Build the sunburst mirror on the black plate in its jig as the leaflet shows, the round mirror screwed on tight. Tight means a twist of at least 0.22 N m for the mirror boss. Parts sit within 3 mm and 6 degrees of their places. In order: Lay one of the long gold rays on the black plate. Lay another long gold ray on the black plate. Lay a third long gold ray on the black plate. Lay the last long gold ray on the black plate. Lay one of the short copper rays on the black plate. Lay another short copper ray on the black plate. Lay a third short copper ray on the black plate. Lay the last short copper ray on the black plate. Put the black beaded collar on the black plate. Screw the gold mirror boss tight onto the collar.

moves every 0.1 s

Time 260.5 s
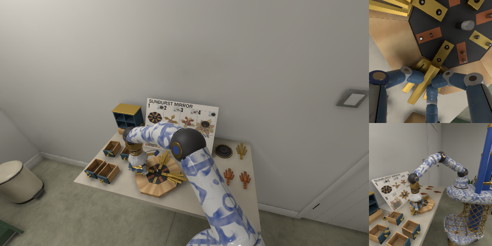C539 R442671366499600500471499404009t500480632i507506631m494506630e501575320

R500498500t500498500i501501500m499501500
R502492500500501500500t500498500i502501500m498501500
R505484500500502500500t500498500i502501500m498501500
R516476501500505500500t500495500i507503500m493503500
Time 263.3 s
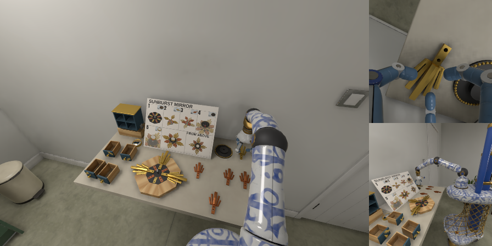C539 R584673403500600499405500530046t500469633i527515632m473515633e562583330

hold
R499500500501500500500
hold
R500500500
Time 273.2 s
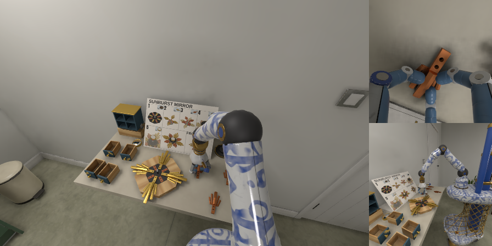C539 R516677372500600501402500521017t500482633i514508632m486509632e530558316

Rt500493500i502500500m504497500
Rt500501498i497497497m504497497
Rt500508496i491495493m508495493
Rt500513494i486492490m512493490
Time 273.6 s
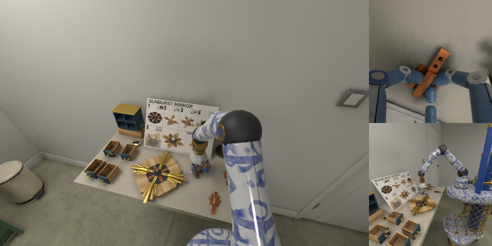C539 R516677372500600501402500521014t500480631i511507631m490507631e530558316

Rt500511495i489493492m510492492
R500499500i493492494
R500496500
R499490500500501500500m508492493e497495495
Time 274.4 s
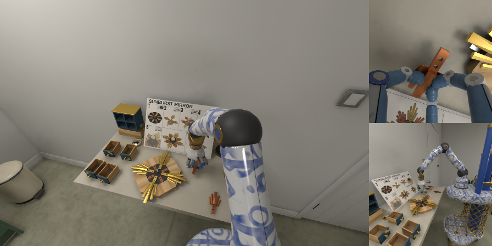C539 R510666372500600501407500536010t500481631i507507630m493507630e526553310

R443480503500537501500
R440492503500538501500
R445499503500536501500
R460508502501527501500
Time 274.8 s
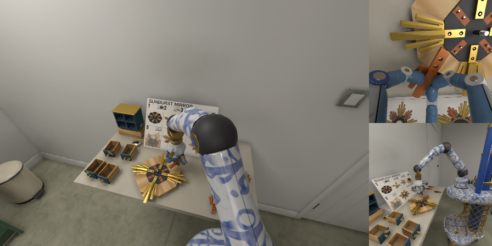C539 R486661374499600501437499578010t500481631i507507630m493507630e512556309

R475514501501517500500t500511494i494490493m508492492
R489514500500508500500
R497512501
R501507501
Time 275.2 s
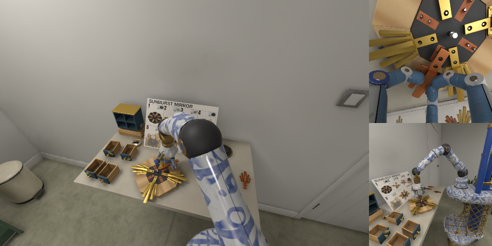C539 R479666374500600501451499587009t500481632i507507630m494507629e507560311

hold
hold
Ri495489494m506492494
hold
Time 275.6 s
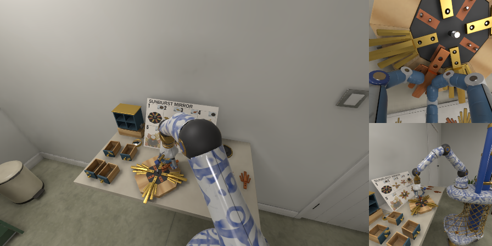C539 R479667374499600501450499587009t500481632i507507630m494507630e507561311

R500502499
R500505499
R500506499499500500500
R500505500i495488493
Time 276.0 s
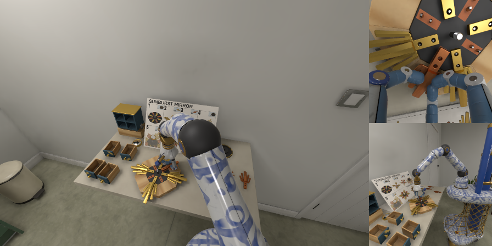C539 R479669374499600500450499587009t500481632i507506631m495507630e507561312

R500505500
R500505500
R500505500
R500504500
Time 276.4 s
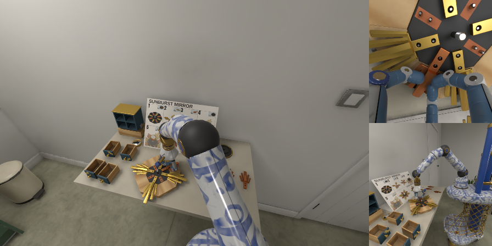C539 R479671374499600500450499587009t500481632i508506631m495507630e506562313

R500503499
hold
Rt500512493i496488493m505493494
R500500500
Rt500509495i495494495m504495496
Rt500503499i499497499m501498499
R500499500t500499500i501500500m499500500
Rt500498500i501501500m499501500
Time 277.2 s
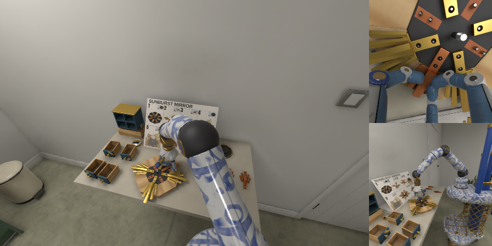C539 R479671374499600500450499587010t500480632i508507631m494507630e506563313

R500498500t500498500i502501500m498501500
R501492499t500498500i502501500m498501500
R504484497500499500500t500495500i507503500m493503500
R511476491500496499500t500490500i513507501m485507502
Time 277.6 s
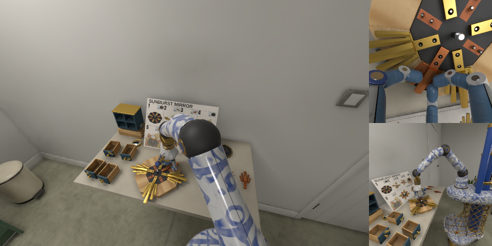C539 R480668373499600500450499587016t500477632i510508631m492508630e507561311

R520473484500492500500t500489502i516508501m483507502
R531480473500487500500t500494500m486506502
R540491466500484500500t500499500
R545497461499481499500
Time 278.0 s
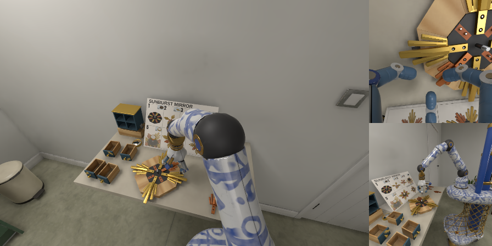C539 R492660363499600501436498577045t500468633i525515632m475515632e516550302

R547499460499480499500i501500501
R548499459499480500500
R549501459499480500500m499500500
R548506459499481499500
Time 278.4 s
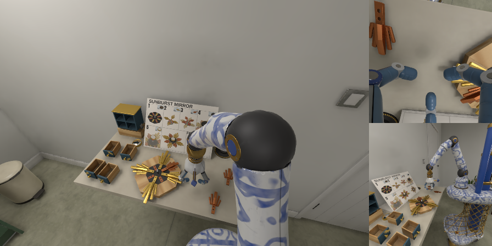C539 R511660346499600501417498555046t500469633i526516633m474516632e528541290

R547513460499481499500
R540521466499483499500
R532527473499487499500
R520524482499492499500
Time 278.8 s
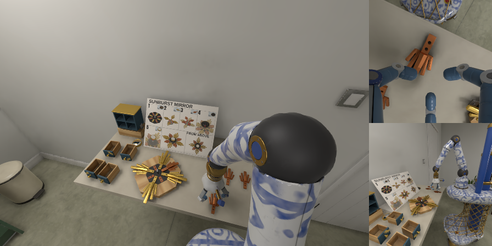C539 R528669332499600501406499534046t500469633i526516633m473516632e534539287

R511516490499496499500
R505507496
hold
R500500500500500500500
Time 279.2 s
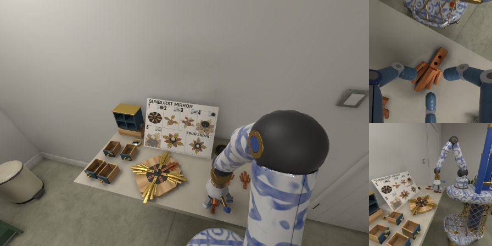C539 R531673329500600500405500530046t500469633i526516633m473516632e535540289

hold
hold
R499507501500501500500t500502500i497498500m502498500
R499514502500502500500t500507500i492495500m507496500
R499513502t500511500i489494500m510494500
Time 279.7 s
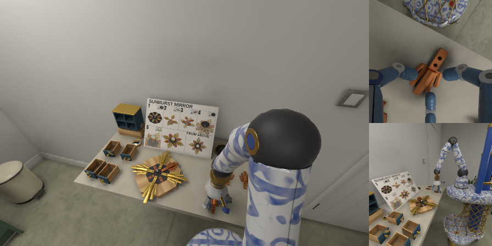C539 R531676330500600500405500532041t500471633i524514633m475514632e535541293

R499508501t500511500i489494500m510494500
Rt500511500i489494500m510494501
Rt500498500i498498500m502499500
Rt500500498i498498497m502499497
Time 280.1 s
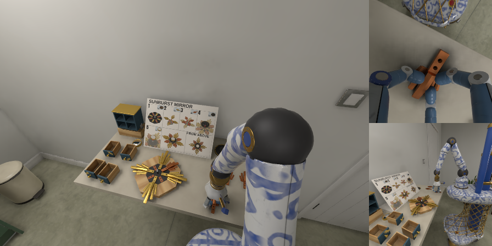C539 R531677330500600500405500532017t500481632i513508632m486508632e534542294

Rt500502496i495496493m505496494
Rt500507496i491495492m509495493
R500501500t500506497i492495494m508495495
Rt500509497i492494496m508494496
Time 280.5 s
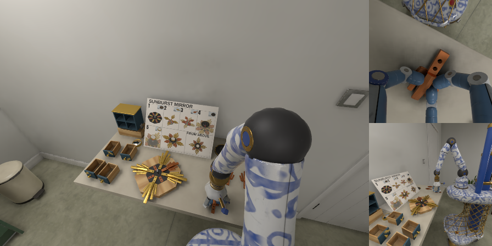C539 R531678330500600500405500532012t500481629i508507627m491508627e534542295

Rt500510497i495493498m505494498
R500499500m504493498
R500497500t500511496i495492497m505492497
R499491501t500511494m505492495
